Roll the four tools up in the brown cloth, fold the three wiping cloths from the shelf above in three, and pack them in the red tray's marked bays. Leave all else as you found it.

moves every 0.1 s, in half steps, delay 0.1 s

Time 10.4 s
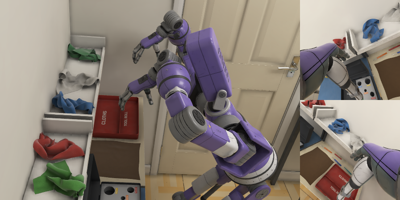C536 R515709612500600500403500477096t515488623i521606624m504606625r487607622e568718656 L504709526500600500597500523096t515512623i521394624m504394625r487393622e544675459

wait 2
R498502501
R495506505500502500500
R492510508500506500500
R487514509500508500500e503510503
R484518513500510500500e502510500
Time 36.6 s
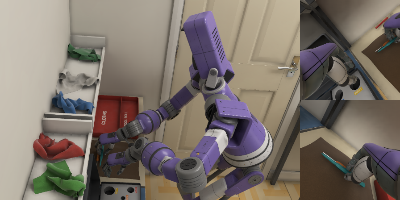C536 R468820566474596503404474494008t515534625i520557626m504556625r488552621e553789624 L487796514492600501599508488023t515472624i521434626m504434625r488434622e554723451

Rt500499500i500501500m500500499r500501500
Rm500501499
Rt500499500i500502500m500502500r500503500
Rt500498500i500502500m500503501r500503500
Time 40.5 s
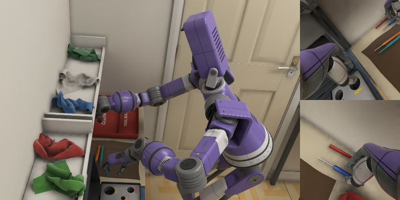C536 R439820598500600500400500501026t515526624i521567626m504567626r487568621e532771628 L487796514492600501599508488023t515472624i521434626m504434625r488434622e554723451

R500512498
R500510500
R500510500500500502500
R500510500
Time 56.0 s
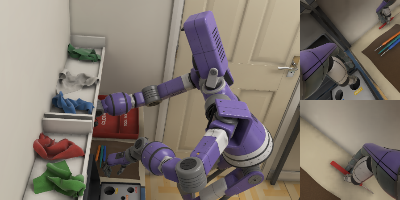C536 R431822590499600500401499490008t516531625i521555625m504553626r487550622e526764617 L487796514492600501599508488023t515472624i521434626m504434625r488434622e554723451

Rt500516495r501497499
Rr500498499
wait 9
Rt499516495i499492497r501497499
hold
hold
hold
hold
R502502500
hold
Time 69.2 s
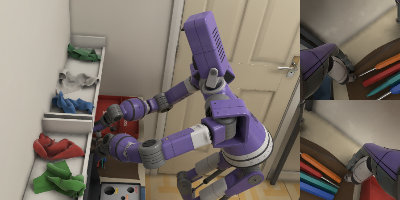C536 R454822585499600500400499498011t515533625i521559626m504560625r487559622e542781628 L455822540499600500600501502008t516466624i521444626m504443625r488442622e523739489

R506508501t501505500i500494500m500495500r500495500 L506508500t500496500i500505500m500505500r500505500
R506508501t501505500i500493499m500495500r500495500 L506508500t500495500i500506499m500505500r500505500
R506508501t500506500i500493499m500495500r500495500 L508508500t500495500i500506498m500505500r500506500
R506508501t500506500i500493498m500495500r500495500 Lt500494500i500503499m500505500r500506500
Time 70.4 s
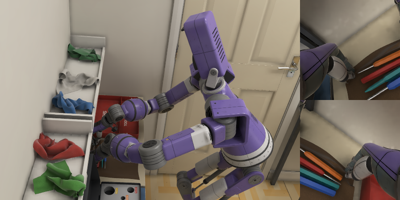C536 R456822585499600500400499498000t515539625i522551626m504552626r487547622e543782628 L456822540499600500600501502000t515462625i520449626m504451625r488453622e523739488

hold
Rt502521492
R501508502
hold
R501506502 L502506499
R501504502 L502504499
R501500502 L502500499
R501496502 L503496497m500505498
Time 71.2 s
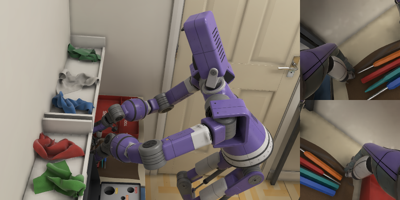C536 R456822585499600500400499498000t515541625i523552626m504551625r487547622e543782628 L457822540499600500600501502000t515462625i520449626m504451625r488453622e523739488

R501490502i496487495 L503490497
R502484500500498498500 L500486498
R502482500 L500484498500500498500
R501484502m501495498 L502484499
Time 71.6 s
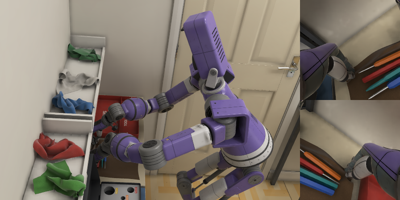C536 R456820586500600500400500498000t514541625i521552626m504551625r487547622e543782629 L457820540499600500600501502000t515462625i519449626m504451625r488453622e523738487

R501484502 L502484499
R501486502 L502486499
R500488502 L500490498
R500492500 L500492498
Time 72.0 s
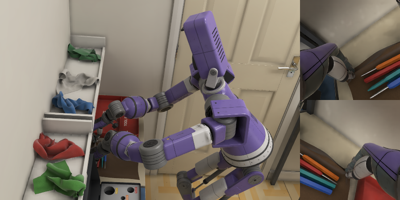C536 R457817586500600500400500497000t514541625i520552626m504551625r487547622e542781629 L457817540500600500600500502000t515462625i519449626m504451625r488453622e523736485

hold
hold
R500500502 L500500500
hold
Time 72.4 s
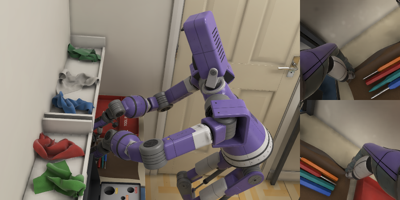C536 R457816586500600500400500497000t514541625i520552626m504551625r487547622e542781629 L458816540500600500600500502000t515462625i519449626m504451625r488453622e523735485

hold
hold
hold
hold
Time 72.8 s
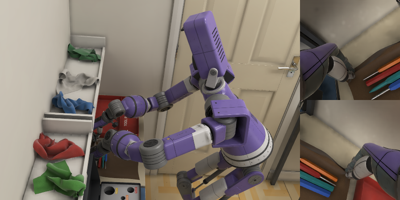C536 R457816586500600500400500497000t514541625i520552626m504551625r487547622e542781630 L458816540500600500600500502000t515462625i519449626m504451625r488453622e523735485

hold
hold
R502500500501500502500 L502500499500500502500
R506498500501500504500 L504498499499500504500
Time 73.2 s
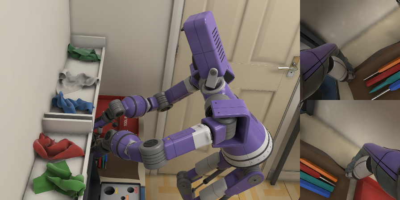C536 R457816586500600500400500497000t514541625i520552626m504551625r487547622e542781630 L458816540500600500600500502000t515462625i519449626m504451625r488453622e523735485

R510496501500502506500 L508498500498500508500
R512496501499502510500 L512496501499500510500
R512498501501500513500 L515496500499500512500
R515496500500500515500 L514496502498500514500e507502487
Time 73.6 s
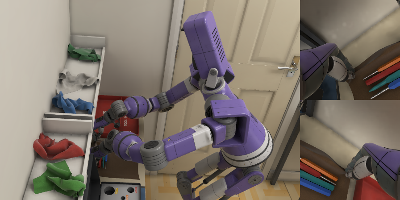C536 R458815586495600500400495498000t514541625i520552626m504551625r487547622e544782631 L459816540495600500600505502000t515462625i519449626m504451625r488453622e524736484

R515496500500500515500 L516498502498500514500e507504489
R516498500500500515500 L516498502500500515500e509508488
R516500500500500515500 L518500501500500515500e512514486
R516502500498500514500 L516502500500500515500e509512490
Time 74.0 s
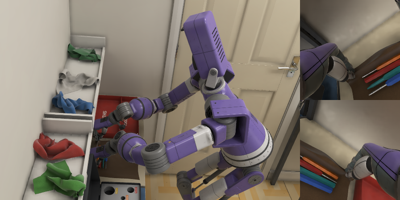C536 R461815586485599500401485498000t514541625i520552626m504551625r487547622e550785633 L462815540485599499599515502000t515462625i519449626m504451625r488453622e526737481

R516504500498500514500 L516502500498500514500e508514492
R516504500500500515500 L516502500498500514500e511516490
R516502502500500515500 L516502500500500515500e510516492
R516502500500500515500 L516504500500500515500
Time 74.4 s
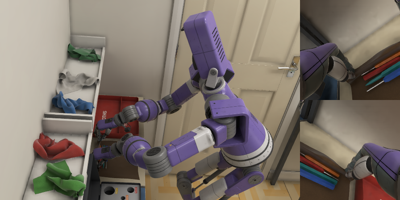C536 R464815586475597500403475498000t514541625i520552626m504551625r487547622e555788636 L465815540475597499597525502000t515462625i519449626m504451625r488453622e528740479

R516506500498500514500 L516506500498500514500
R516506500498500514500 L516506500498500514500
R516506502500500515500 L516508500500500515500
R515506500500500515500t503521492 L515508500500500515500
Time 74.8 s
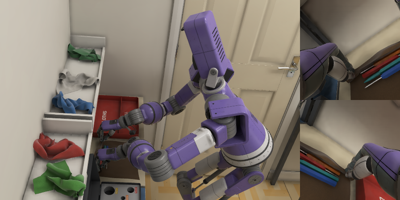C536 R467816586466594500406466498000t514541625i520552626m504550625r487547622e562791637 L468816540466594498594534502000t515462625i519449626m504451625r488453622e530744478

R515510500500500515500i500487495 L515508500498500514500
R516508502498500514500 L514506502498500514500
R514506502499500512500 L514506502501500513500
R512504501499500510500 L512506501501500511500
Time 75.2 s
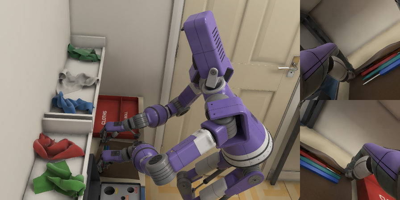C536 R469817586456590500410456498000t515541625i522551626m504551625r487547622e568793638 L470817540456590498590544502000t515462625i519449626m504451625r488453622e532748477

R509504498500500508500m500494497 L510506501500500508500
R506504500500500506500 L506502501499500506500
L504502501
hold
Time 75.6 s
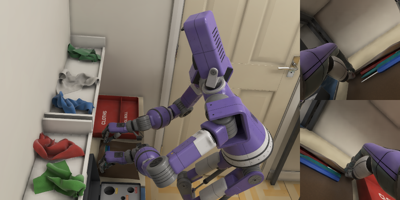C536 R471817586451587500413451498000t515541625i523551626m503550625r487547622e572794638 L472818540451587498587549502000t515462625i519449626m504451625r488453622e533751478

hold
hold
hold
hold
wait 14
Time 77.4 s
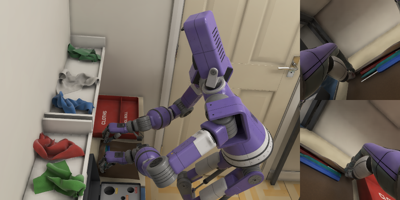C536 R471818586450587500413450498000t515541625i523551626m503550625r487547622e572794638 L472818540451587498587549502000t515462625i519449626m504451625r488453622e533751478

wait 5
R508502500500500502500e504500507 L508502500501500502500
R516504500 L516504500501502504500
R522506502499500504500 L523506500e505506497
R520504501 L520504501501500504500e502504500
R520506501499500504500 L520506501501500504500
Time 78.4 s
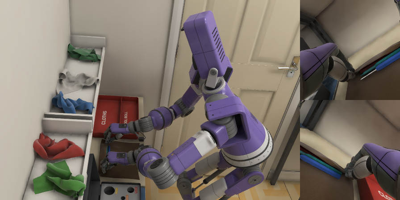C536 R474818586449586499414449498000t515541625i523551626m503550625r487547622e574794639 L475818540449586499586551501000t515462625i519449626m504451625r488453622e534752477

R518504501 L520506501
R515504500 L513504499500500502500
R504500499501500502500
hold
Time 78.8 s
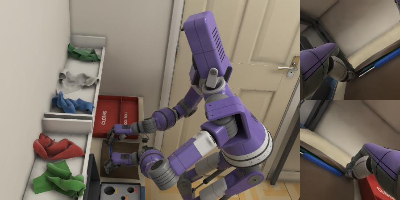C536 R478819586447585499415447499000t515541625i523551626m503550625r487547622e578795640 L479819540447585499585553502000t515462625i519449626m504451625r488453622e535753477

R500502500500500500500 L500500500
hold
hold
hold
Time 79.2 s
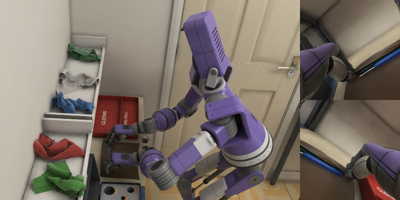C536 R478819586447585499415447498000t515541625i523551626m503550625r487547622e578795640 L479819540447585499585553502000t515462625i519449626m504451625r488453622e535753477

hold
R504500499 L504500501
R510500501 L510500501
R512500501 L512500501
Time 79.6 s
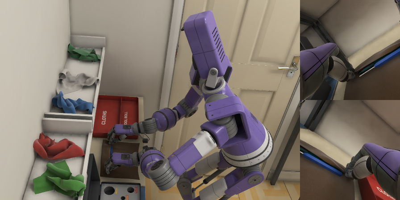C536 R478819586447585499415447498000t515541625i523551626m503550625r487547622e579795640 L479819541447585499585553502000t515462625i519449626m504451625r488453622e535753477

R510500501 L512500501
R506500500
R504500501498498500500
hold
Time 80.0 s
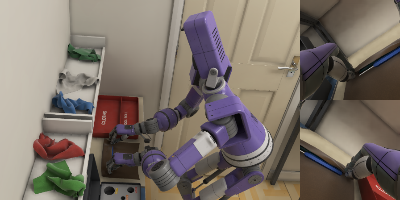C536 R480819586447585499415447498000t515541625i523551626m503550625r487547622e580795640 L481819541447585499585553502000t515462625i519449626m504451625r488453622e535754476

R500500500500500500500
hold
hold
hold
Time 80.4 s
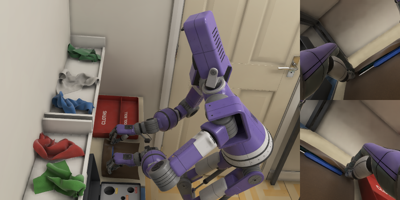C536 R480819586447585499415447498000t515541625i523551626m503550625r487547622e581795640 L481819541447585499585553502000t515462625i519449626m504451625r488453622e535754476

R502500500 L504500499i500513495r500499500
R506500501t502513495i498494497m501500498r500505501 L508500500t502487495i501507497m500499499r499495500
R508500500t501497499i498506500m501510500r500510500 L510498501t501500498i502492501m500489500r500488500
R508498500t500487499i499514500m501515500r499521502 L508498500t500510500i502485501m500486501r499483501
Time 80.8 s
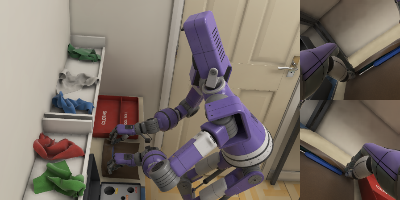C536 R481819586447585499415447498000t515542625i523552626m504552625r487549622e581795641 L482819541447585499585553502000t515462625i520450625m504450625r487451622e536754476

R508498500t501484499i499513499m500514500r500515500 L508498500t500512500i500483501m501487501r500489500
R508498500t500486500i499512499m500509500r500510499 L508500500i500486500m500490501r501492499
R508498500t500494500i499505499 L508500500t500505500i500494498r501495499
R508498500i500502500 L508498500t500501500i500499499m500497500
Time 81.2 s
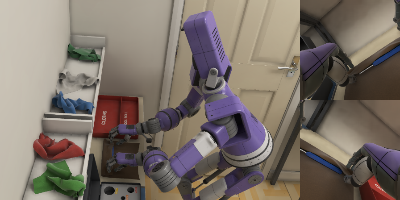C536 R483819586447585499415447498025t515527624i521566625m504567625r487566622e582795641 L484819541447585499585553502024t515473624i521433627m504435626r487436621e536755476

R508500500r500501500 L508498500500500498500e498496501
R508500500 L508498500r500499500e498496501
Le498498501
R502500500
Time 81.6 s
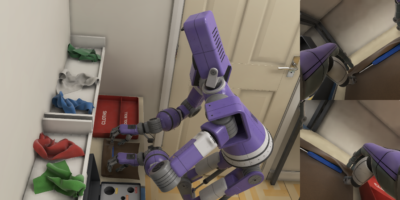C536 R484819586447585499415447498026t515526624i521567625m504567625r487567621e584795641 L485818541447585499585553502025t515473624i521433626m504433625r488433621e536754475

L500500500
hold
R500498500
R502494500501500496500 L502496500499498496500
R502490500501500490500 L502490500501498490500
R504484499500500484500 L504482501500500484500
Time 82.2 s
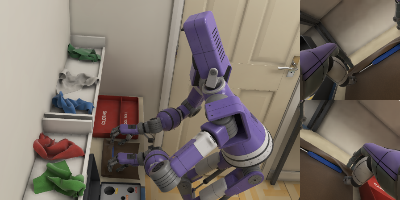C536 R484818586448585499415448498026t515526624i521567625m504567625r487567621e584795642 L486818541448586499586552502025t515473624i521433626m504433625r488433621e536754475

R504478499501500480500 L504478501501500480500
R506474500500500475500e460490504 L506474500500500475500
R506474501501500471500 L506474500501500473500
R506476501502500469500 L506476501501500471500e490458491
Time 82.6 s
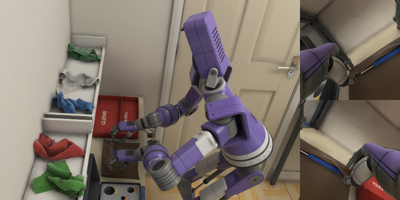C536 R486814586460592499408460498026t515526624i521567625m504567625r487567621e578794642 L487814541461592499592539503025t515473624i521433626m504433625r488433621e535749473

R506480500502500469500 L506482500500500469500
R509484498502500469500 L506484500500500469500
R508484500502500469500 L508484500502500469500
R506488500501500473500 L508486502503500474500
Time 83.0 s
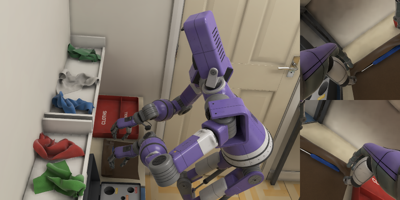C536 R488810586480598500402480498026t515526624i521567625m504567625r487567621e569792641 L489811541481598499598519503025t515473624i521433626m504433625r488433621e534741471

R506490500500500477500 L506488501502500478500
R504492499501500482500 L504494501500500484500
R502494500502500486500 L502494500499500487500
hold
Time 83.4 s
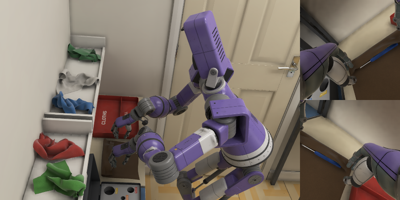C536 R490808586497600500400497498026t515526624i521567625m504567625r487567621e563791638 L491808541497600500600503503025t515473624i521433626m504433625r488433621e533737471

hold
hold
R498500493t500494500i500507500m500506500r500507500 L501500494500502500500
R491500485t500488500i500512500m500512500r500512500 L502498486
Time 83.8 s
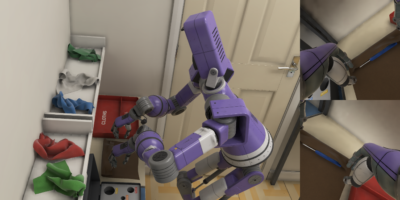C536 R490808586500600500400500498026t515526624i521567625m504567625r487567621e562791637 L491808541499600500600501502025t515473624i521433626m504433625r488433621e532736471

R485500478t500483500i500517500m500517500r500516500 L500498475501504502500e516488477
R480502472t500482500i500518500m500518500r500518500 L500496469501506504500
R478502465498498500500t500485500i500514500m500514500r500515500 L501496465501508504500
R475502461m500509500 L503496464501508504500
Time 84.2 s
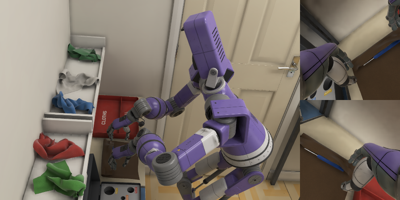C536 R487808581500600500400500498064t515508624i521587625m504587625r487587622e559791633 L491807536498600500600502499025t515473624i521433626m504433625r488433621e535735467

R473502460 L502496459499508504500
R473504460500498500500i500501500 L502496459499508504500
R474502458e468484481 L502496459501508504500
R475504459e464480489 L502496461501508504500
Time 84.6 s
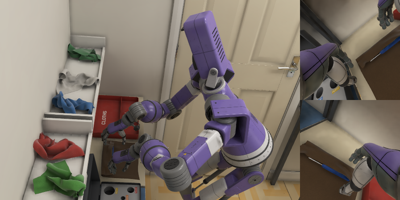C536 R482809573501600500400501496077t515501624i521592625m504593625r487593622e554790626 L492807528495600500600505493025t515473624i521433626m504433625r488433621e542733460

R476514463e472484487 L500494461500508506500
R481526468 L501496463500510506500
R488534474 L503498466501512504500
R492540483 L502500469501512504500
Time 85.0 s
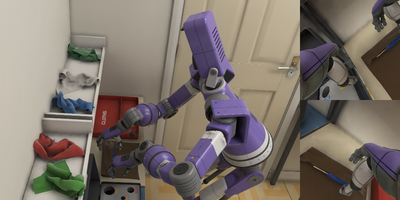C536 R477813566501600500400501496077t515501624i521592625m504593625r487593622e548787623 L492806520491600501599509487025t515473624i521433626m504433625r488433621e550731454

R496538491 L502500476500510506500
R499534498 L503500480501508504500
R500528500 L502500486501508504500
R500520500 L499500489
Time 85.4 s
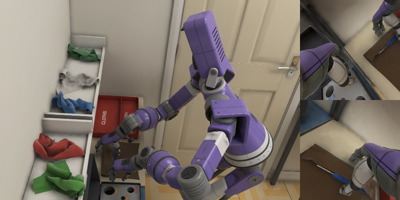C536 R476820564501600500400501496077t515501624i521592625m504593625r487593622e550788621 L492806515488599502597512480025t515473624i521433626m504433625r488433621e557731450

hold
hold
hold
R500500500500498500500t500507500i500494500m500494500r500494500
R498502500t500512500i500488500m500489500r500489500
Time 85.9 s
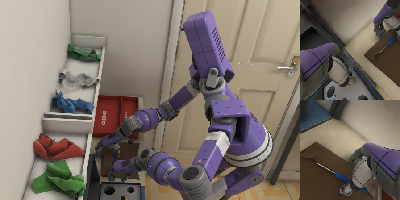C536 R476822564500600500400500496077t515501624i521592625m504593625r487593622e551788621 L492806514487599503597514478025t515473624i521433626m504433625r488433621e559730449

Rt500513500i500488500m500488500r500488500
Rt500512500i500488500m500488500r500488500
R498500500500500502500t500510500i500488500m500488500r500488500
Rt500501500i500493500m500492500r500493500
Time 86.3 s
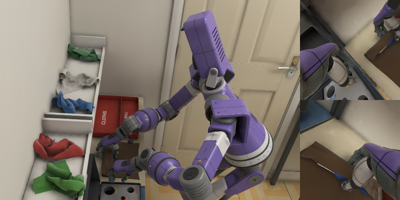C536 R476822564500600500400500495050t515514624i521579625m504579625r487579622e551788621 L492806514487599503597513478025t515473624i521433626m504433625r488433621e559730449

R498502501t500504500i500498500m500499500
R496504501t501511499i500496499m500499499r500497500
Rt501515498i500494499m500499499
R496502499m500497499
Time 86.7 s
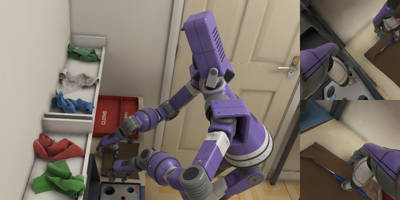C536 R475822564499600500400499495048t515514625i521576625m504576625r487574622e550788621 L492806514487599503597514478025t515473624i521433626m504433625r488433621e559730449

Rt501514498
R496502501i499493499
hold
R496504501
